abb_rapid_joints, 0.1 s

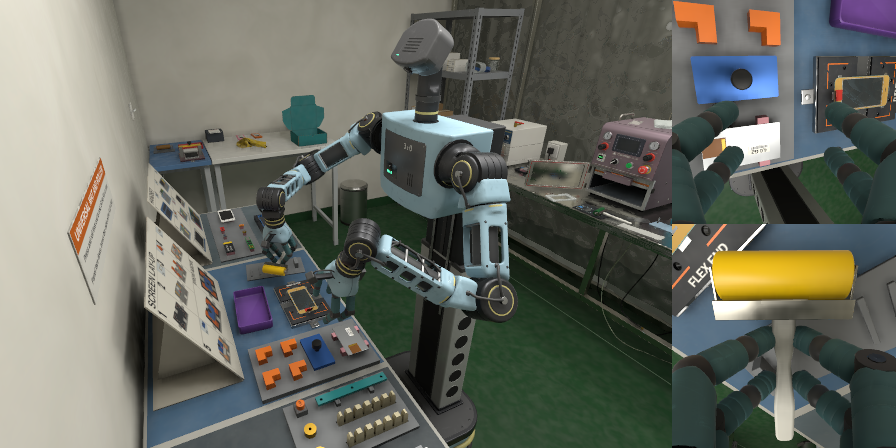R joints 48 36 -62 99 58 -103 93, 436 -171 69, -9 -11 -99, 77 -64 0, 6, tips 19 -11 130, 19 11 130, -19 13 131, -19 -13 131. L joints 8 33 -8 125 54 -101 124, 422 189 143, 20 -36 -91, -4 -93 37, 57, tips 19 35 131, 19 -38 131, -19 -38 131, -19 38 131. Torso joints 787. Base. Camera 685 845 708, -36 -82 -45, -92 40 -1
T_ROB_R: MoveAbsJ [48.1,36.3,-62.3,99.5,58.2,-103.0,93.3], vmax, fine, tool0;
T_ROB_R: g_MoveTo 6.4;
T_ROB_R: Set_thumb [18.6,-11.2,129.9];
T_ROB_R: Set_index [18.6,11.4,130.1];
T_ROB_R: Set_middle [-18.6,12.9,130.7];
T_ROB_R: Set_ring [-18.6,-12.8,130.7];
T_ROB_L: MoveAbsJ [8.3,32.6,-7.7,125.2,53.8,-101.3,123.6], vmax, fine, tool0;
T_ROB_L: g_MoveTo 57.4;
T_ROB_L: Set_thumb [18.6,35.2,131.2];
T_ROB_L: Set_index [18.6,-38.4,131.3];
T_ROB_L: Set_middle [-18.6,-38.4,131.3];
T_ROB_L: Set_ring [-18.6,38.4,131.3];
Set_torso [787.0];
Set_base [0.0,0.0,0.0];

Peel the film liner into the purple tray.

T_ROB_R: MoveAbsJ [45.6,38.4,-57.2,97.6,59.5,-102.0,111.7], vmax, fine, tool0;
T_ROB_R: g_MoveTo 0.0;
T_ROB_R: Set_thumb [18.6,6.8,121.9];
T_ROB_R: Set_index [18.6,-18.6,112.0];
T_ROB_R: Set_middle [-18.6,-18.5,112.0];
T_ROB_R: Set_ring [-18.6,18.7,111.3];
T_ROB_L: MoveAbsJ [11.4,31.1,-15.7,122.0,52.7,-100.4,127.3], vmax, fine, tool0;
T_ROB_L: g_MoveTo 36.5;
T_ROB_L: Set_thumb [18.6,23.3,131.2];
T_ROB_L: Set_index [18.6,-26.4,131.3];
T_ROB_L: Set_middle [-18.6,-26.4,131.3];
T_ROB_L: Set_ring [-18.6,26.4,131.3];
Set_base [-0.1,0.1,0.0];
